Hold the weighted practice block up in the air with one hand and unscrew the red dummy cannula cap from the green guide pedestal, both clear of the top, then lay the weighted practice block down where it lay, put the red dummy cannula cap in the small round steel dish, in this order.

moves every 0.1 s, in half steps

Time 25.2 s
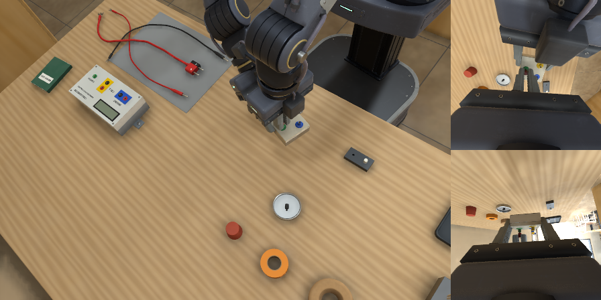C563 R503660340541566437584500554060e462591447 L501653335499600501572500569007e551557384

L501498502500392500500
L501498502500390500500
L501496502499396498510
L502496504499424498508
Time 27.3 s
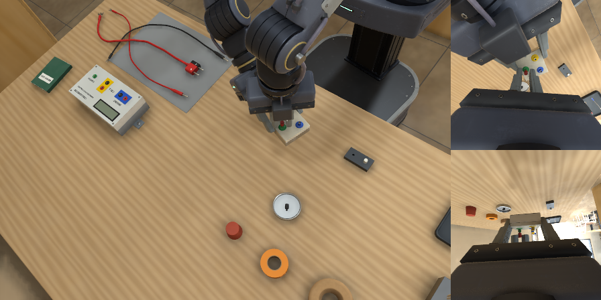C563 R504660340541566437584500554060e462591447 L501653336500600501600500491015e555558379

L502498504500612500500
L502498504500610500500
L502498504500612500500
L501498502502610499500
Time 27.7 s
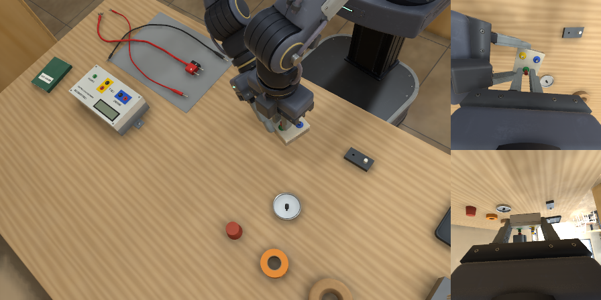C563 R504660340541566437584500554060e462591447 L501653336501600501569500428015e559559374

L501500502503610501500
L501500502501612502500
L501498502500610500500
L501498502500608500500
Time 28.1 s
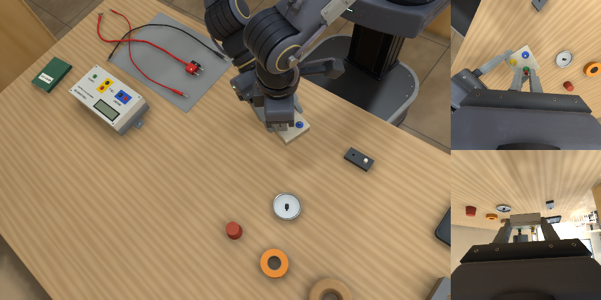C563 R504660340541566437584500554060e462591447 L501653335501600501494501400015e563561369

L501500502501608502500
L502498504501610502500
L502498504500608500500
L501498502500610500500
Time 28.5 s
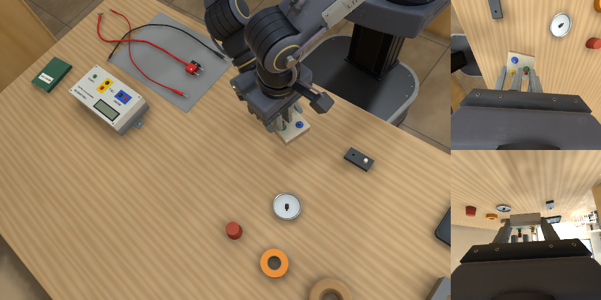C563 R504660340541566437584500554060e462591447 L501653336501600500418501443015e566563365

L499498503500610500500
L501498502501610502500
L501498502501610502500
L501498502501602502485
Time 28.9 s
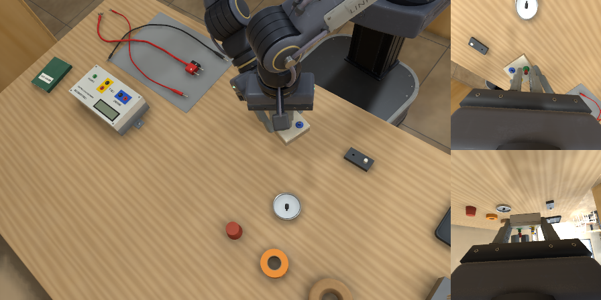C563 R504660340541566437584500554060e462591447 L501653335500600500402500521015e569565361

L499498503500576500500
L501498502498542501500
L501498502498518501500
hold
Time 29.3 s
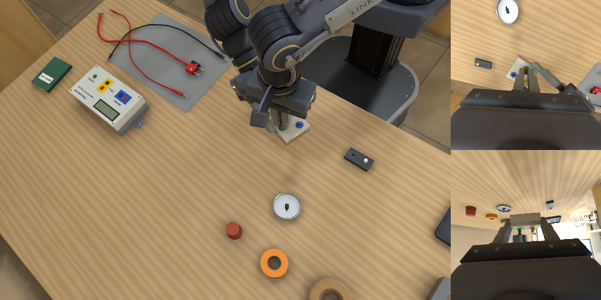C563 R504660340541566437584500554060e462591447 L501653335500600499412500548007e571566360

hold
hold
L499498503500500500500
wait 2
L501498502500454500500
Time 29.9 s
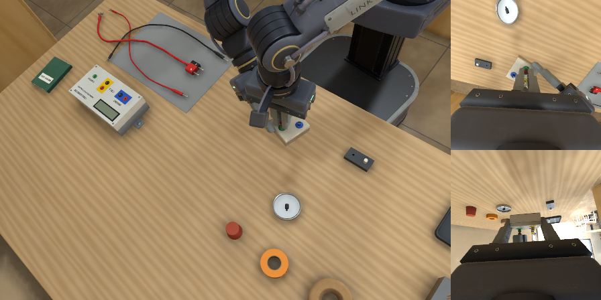C563 R504660340541566437584500554060e462591447 L501653335500600499412501548007e571566360

L501498502500410500500
L501498502500390500500
L502498504499388498500
L502498504499388498500
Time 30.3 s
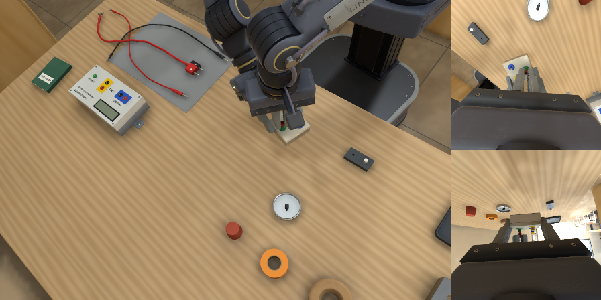C563 R504660340541566437584500554060e462591447 L501653335501600500403501478007e568564363

L501498502499388498500
L501498502499390498500
L502498504499388498500
L502498504500392500500
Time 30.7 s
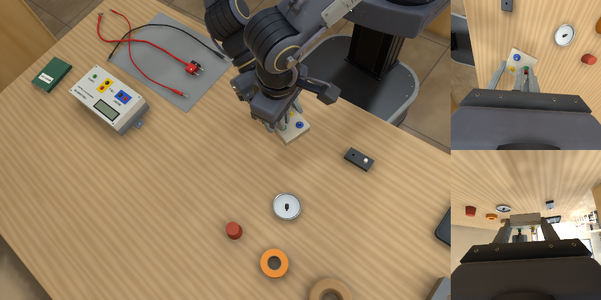C563 R504660340541566437584500554060e462591447 L501653335501600501450501414007e565562367

L502498504500390500500
L502498504499390498500
L502498504499392498500
L500498504499388498500
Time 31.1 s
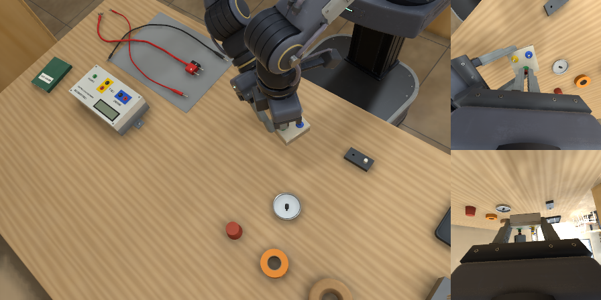C563 R504660340541566437584500554060e462591447 L501653335501600501518501402007e561560371

L502498504500388500500
L500498504500390500500
L502498504500390500500
L500498504500388500500
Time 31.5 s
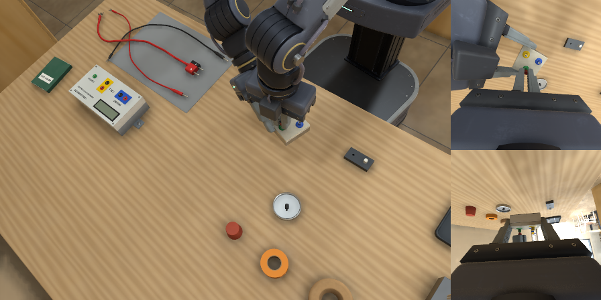C563 R504660340541566437584500554060e462591447 L501653335500600501589501454007e558558376

L500498504500388500500
L500498504502390499500
L500498504502390499500
L501498502500388500500
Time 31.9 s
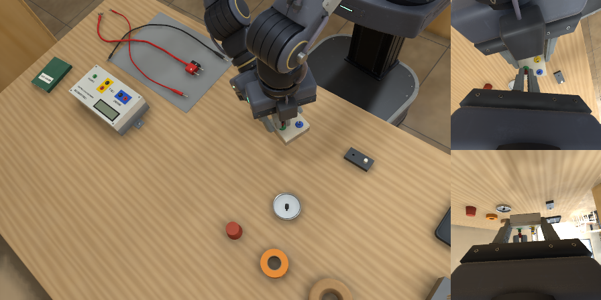C563 R504660340541566437584500554060e462591447 L501653335499600501594500533007e554557381

L502498504499388498500
L502498504499392498500
L499498503500390500500
L499498503500390500500
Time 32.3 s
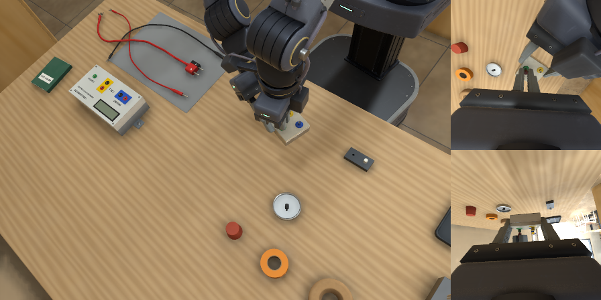C563 R503660340541566437584500554060e462591447 L501653335499600500540500592007e549557387

L501498502500396500510
L501498502498426501508
L501498502497458499500
L501498502499482498500
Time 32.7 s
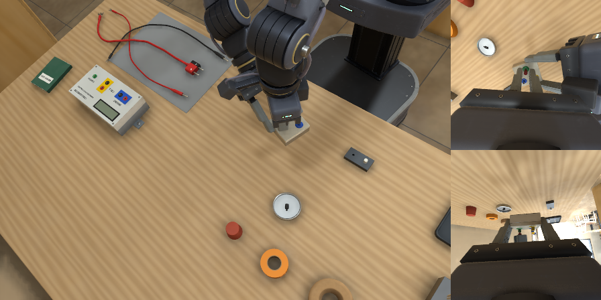C563 R504660340541566437584500554060e462591447 L501653335499600499484500599015e545558391

hold
hold
hold
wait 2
L501498502500546500500
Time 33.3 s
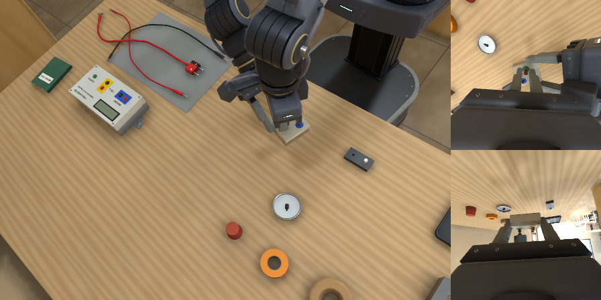C563 R504660340541566437584500554060e462591447 L501653335500600500482500598015e544558391

L502498504500590500500
L501498502501608502500
L501498502501610502500
L501498502500610500500
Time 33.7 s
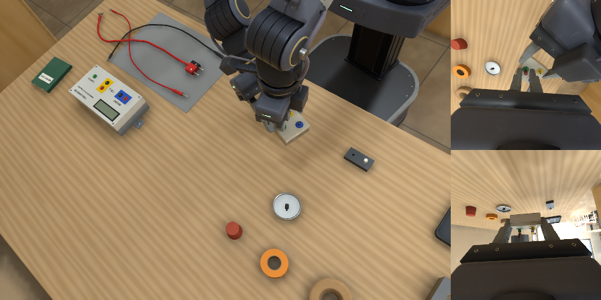C563 R504660340541566437584500554060e462591447 L501653335499600500553500585015e550557386

L502498504500608500500
L501498502500610500500
L503498501500610500500
L501498502500608500500
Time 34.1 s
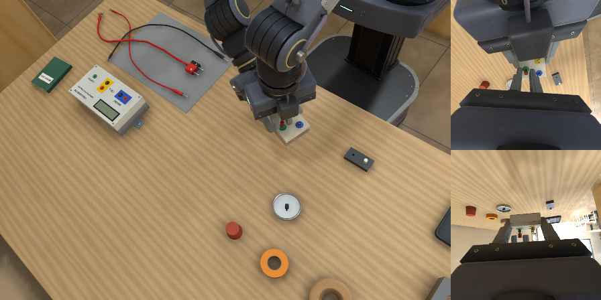C563 R504660340541566437584500554060e462591447 L501653335500600501598500521015e555557380

L501498502501610502500
L501498502501608502500
L502498504500612500500
L500498504500610500500
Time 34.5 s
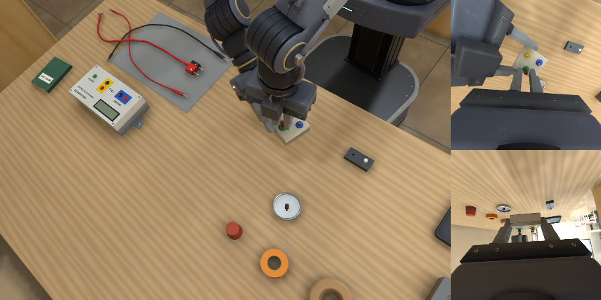C563 R504660340541566437584500554060e462591447 L501653335500600501582501443015e559558375

L501498502500610500500
L503498501500610500500
L501498502500608500500
L501498502500610500500
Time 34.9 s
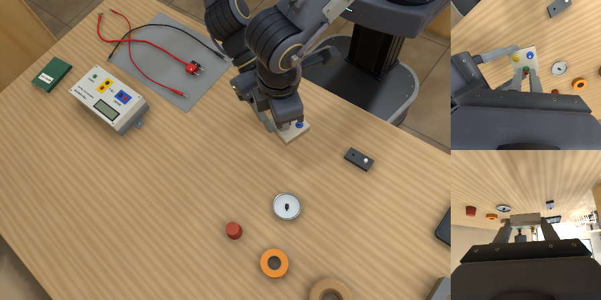C563 R504660340541566437584500554060e462591447 L501653335500600501524501403015e563560370

L502500504500608500500
L502500504501610502500
L501498502501610502500
L501498502498610501500
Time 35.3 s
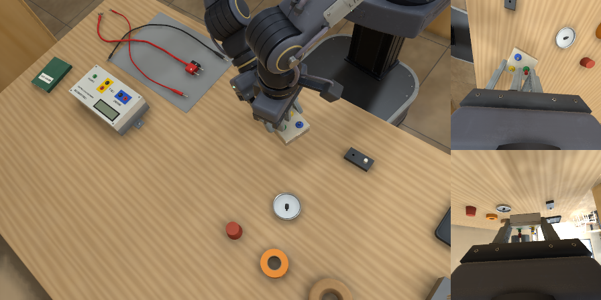C563 R504660340541566437584500554060e462591447 L501653335500600501438501421015e566562366

L499498503498610501500
L499498503500610500500
L501498502500612500500
L501498502500610500500
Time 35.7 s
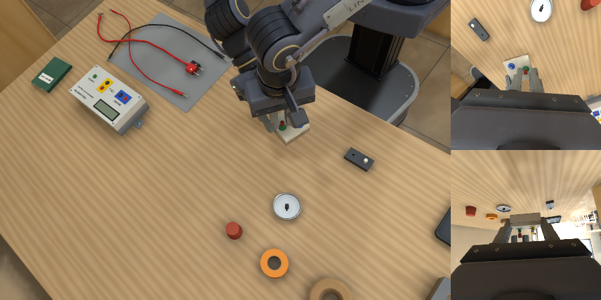C563 R504660340541566437584500554060e462591447 L501653335500600500400500491015e569564362

L502498504500604500485
L501498502500576500500
L501498502501542502500
L501498502501518502500
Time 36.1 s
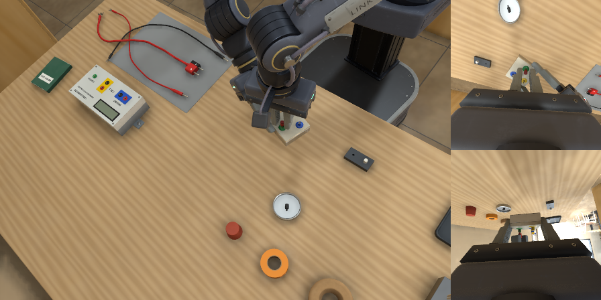C563 R504660340541566437584500554060e462591447 L501653335500600500411500546015e571566360

hold
hold
hold
hold
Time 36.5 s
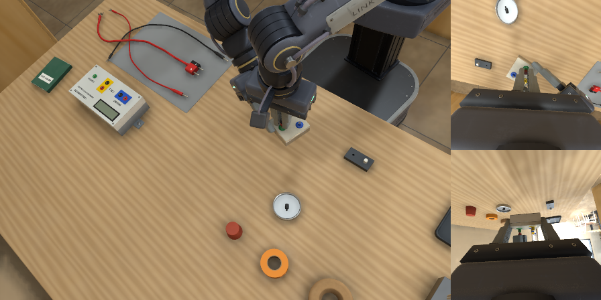C563 R504660340541566437584500554060e462591447 L501653335500600500412500548007e571567359

hold
L499498503498456501500
L499498503497410499500
L501498502499390498500
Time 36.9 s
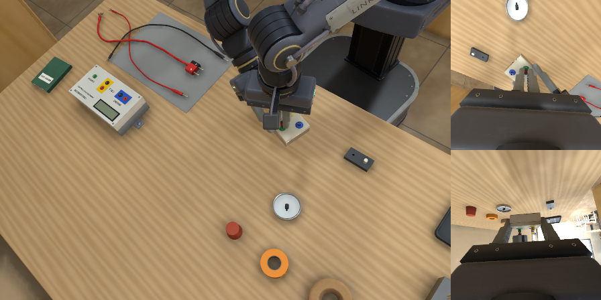C563 R504660340541566437584500554060e462591447 L501653335500600499402500518007e570565361

L501498502500390500500
L501498502498388501500
L502498504498390501500
L502498504500390500500
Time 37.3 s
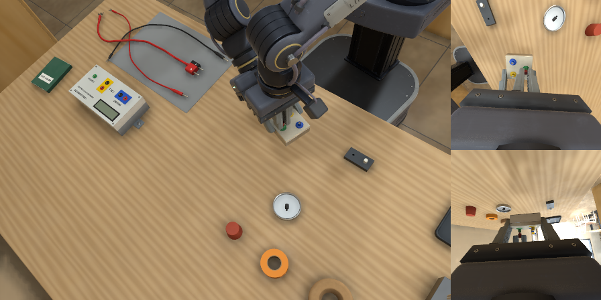C563 R504660340541566437584500554060e462591447 L501653335500600499419499441007e567562365

L501498502500390500500
L501498502499390498500
L501498502499390498500
L502498504500390500500
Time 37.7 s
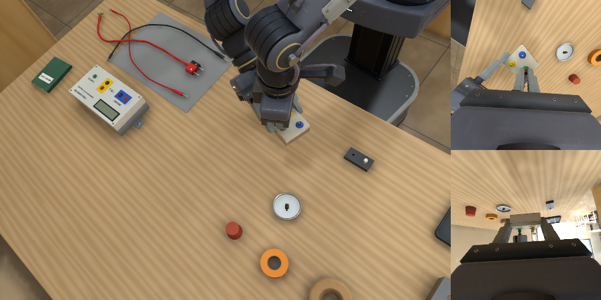C563 R504660340541566437584500554060e462591447 L501653335501600500477500403007e563560370

L502498504498388501500
L502498504498390501500
L499496503500392500500
L501498502500390500500
